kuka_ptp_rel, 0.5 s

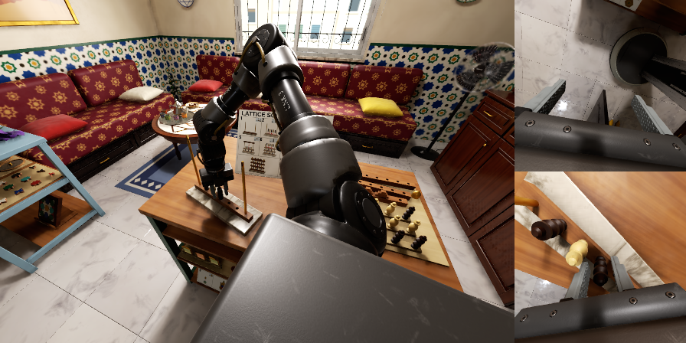R joints -51 134 17 112 -42 10 5, 451 -442 850, 0 0 -100, -65 -76 0, 36. L joints 140 8 -123 129 -41 25 130, 376 87 1009, 0 0 -100, -98 -22 0, 110. Torso joints 668. Base. Head -62 40. Camera 91 -75 1373, 36 -68 -64, -88 -47 0

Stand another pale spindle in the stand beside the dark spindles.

R: PTP_REL {A1 11.26, A2 -0.65, A3 -1.94, A4 3.01, A5 -5.08, A6 6.09, A7 -0.47}
L: PTP_REL {A1 0.03, A2 -0.03, A3 0.04, A4 0.05, A5 0.01, A6 -0.01, A7 0.08}
